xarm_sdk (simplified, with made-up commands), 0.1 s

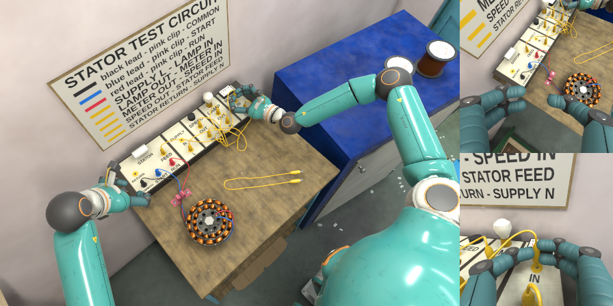R 732 -255 68, 99 6 -16, 7 -100 5, 3, tips 0 -11 130, 12 9 130, -12 10 131. L 637 214 216, 23 -46 -86, -92 -39 -4, 29, tips 0 24 130, 12 -23 131, -12 -22 131. Base. Camera 253 241 942, 34 -32 -88, -73 -68 -3
right.set_servo_cartesian([732.2, -254.5, 67.6, 163.7, -80.4, 19.9])
right.set_gripper_position(22)
right.move_thumb(0.0, -11.0, 129.7)
right.move_index(11.5, 8.5, 130.4)
right.move_middle(-11.5, 10.3, 130.6)
left.set_servo_cartesian([637.1, 214.4, 216.3, -177.3, -30.9, -68.5])
left.set_gripper_position(197)
left.move_thumb(0.0, 23.7, 129.7)
left.move_index(11.5, -22.9, 131.1)
left.move_middle(-11.5, -22.3, 130.6)
base.move(0.0, 0.0, 0.0)

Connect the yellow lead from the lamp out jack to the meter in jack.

right.set_servo_cartesian([732.3, -254.6, 62.7, 163.9, -80.3, 19.6])
right.set_gripper_position(0)
right.move_thumb(0.0, 8.0, 115.1)
right.move_index(11.5, -5.6, 121.0)
right.move_middle(-11.5, -7.5, 120.5)
left.set_servo_cartesian([637.1, 214.3, 216.4, -177.3, -30.9, -68.5])
left.set_gripper_position(198)
left.move_thumb(0.0, 23.2, 129.7)
left.move_index(11.5, -23.0, 131.0)
left.move_middle(-11.5, -22.2, 130.5)
base.move(-0.1, 0.0, 0.0)
